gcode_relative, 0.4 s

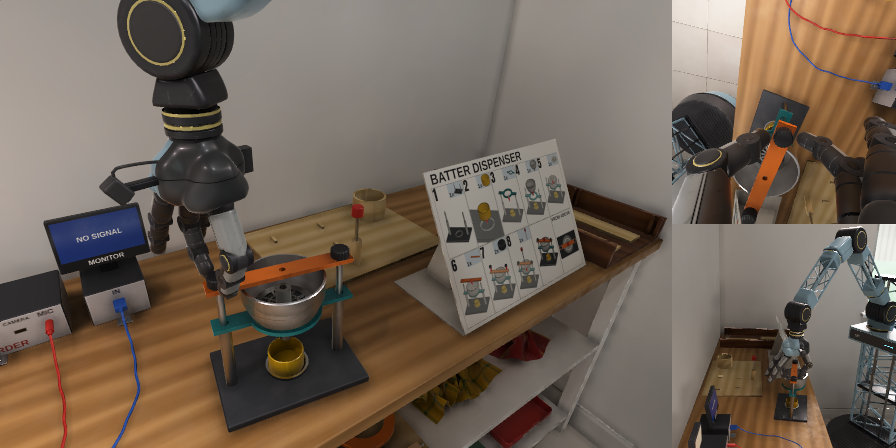R 762 64 219, -1 1 -100, 90 -43 -1, 35, tips 0 -31 176, 30 109 170, 0 28 178, -30 109 169. Camera 465 406 520, 32 -82 -47, -93 -37 2

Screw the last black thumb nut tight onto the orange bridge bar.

G91 G1 X0.8 Y0.5 Z-0.8 A0.0 B0.0 C0.0 S23.3
M100 (thumb) 0.0 8.9 0.1
M100 (index) 0.0 11.3 -9.1
M100 (middle) 0.0 -6.2 0.1
M100 (ring) 0.0 10.7 -8.6
